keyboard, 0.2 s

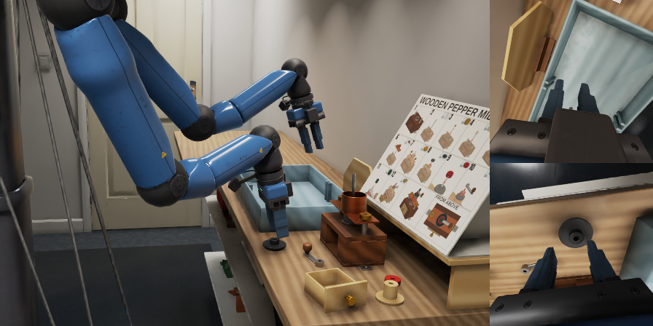R 94 451 1215, 20 98 5, -24 0 97, 48. L 207 302 1495, 30 96 -2, -88 26 -39, 25. Base. Camera 505, 1 23 97, 100 -2 0

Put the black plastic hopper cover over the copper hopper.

R> a6 f5 w4 q5 l1
